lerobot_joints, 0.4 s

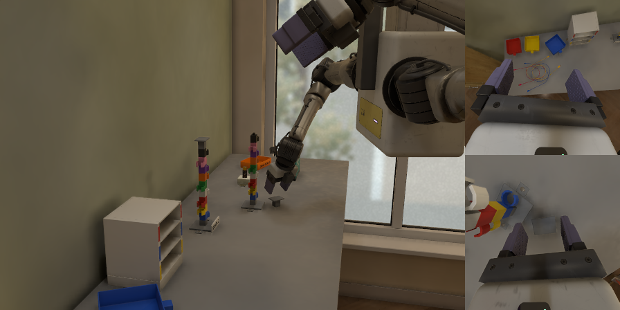R joints 55 85 -112 121 22 -59 -52, 275 -501 73, 23 -35 -91, -84 -54 -1, 60. L joints 69 107 -26 138 -76 68 11, 325 388 608, 76 -16 -63, -40 -88 -26, 94. Torso joints 436. Base. Camera 419 1217 643, 1 -97 -25, -100 -1 0
{"right_j1.pos": 55.5, "right_j2.pos": 85.1, "right_j3.pos": -112.1, "right_j4.pos": 121.1, "right_j5.pos": 21.8, "right_j6.pos": -58.7, "right_j7.pos": -52.0, "right_grip.pos": 64, "left_j1.pos": 68.7, "left_j2.pos": 107.1, "left_j3.pos": -26.0, "left_j4.pos": 138.1, "left_j5.pos": -76.5, "left_j6.pos": 67.5, "left_j7.pos": 11.0, "left_grip.pos": 100, "t1.pos": 435.6, "forward.pos": 0.0, "left.pos": 0.0, "turn_left.pos": 0.0}

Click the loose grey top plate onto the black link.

{"right_j1.pos": 55.0, "right_j2.pos": 84.5, "right_j3.pos": -112.3, "right_j4.pos": 120.5, "right_j5.pos": 21.3, "right_j6.pos": -58.5, "right_j7.pos": -51.5, "right_grip.pos": 64, "left_j1.pos": 68.7, "left_j2.pos": 107.1, "left_j3.pos": -26.0, "left_j4.pos": 138.1, "left_j5.pos": -76.5, "left_j6.pos": 67.5, "left_j7.pos": 11.0, "left_grip.pos": 100, "t1.pos": 435.6, "forward.pos": 0.1, "left.pos": 0.2, "turn_left.pos": 0.0}
